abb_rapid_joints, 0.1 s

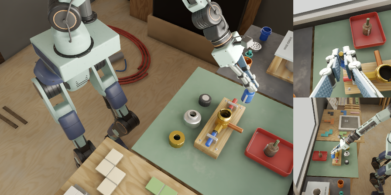R joints -59 34 -31 109 -56 -3 -102, 598 321 179, 66 21 -72, 30 -95 -1, 9. Torso joints 357. Base. Camera 800 -339 851, -46 43 -78, 68 73 0
MoveAbsJ [-59.3,34.1,-31.5,109.4,-55.7,-3.1,-101.8], vmax, fine, tool0;
g_MoveTo 8.7;
Set_torso [356.6];
Set_base [0.0,0.0,0.0];

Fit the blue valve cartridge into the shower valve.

MoveAbsJ [-69.1,38.7,-38.0,103.9,-37.1,15.5,-97.3], vmax, fine, tool0;
g_MoveTo 0.0;
